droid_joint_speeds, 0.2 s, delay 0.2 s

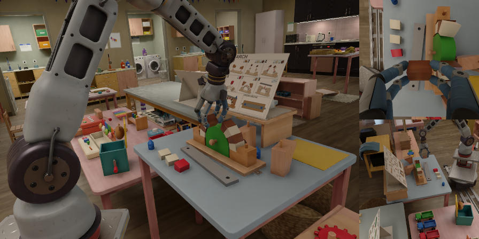R joints 52 24 102 19 54 -9, 697 -388 192, 23 15 -96, 58 -82 1, 42, tips 18 -28 146, 18 30 146, -18 29 146, -18 -29 146. Torso joints 332. Base. Camera -126 -319 472, 95 5 -31, 2 -100 -9

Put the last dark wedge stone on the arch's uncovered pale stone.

[-0.06, 0.38, -0.50, 0.49, 0.14, -0.12, 0.79, 0.000, 0.000, 0.000, 0.000, 0.000, 0.000, 0.000, 0.000, 0.000, 0.000, 0.000, 0.000, 0.000, 0.000, 0.000, 0.00]
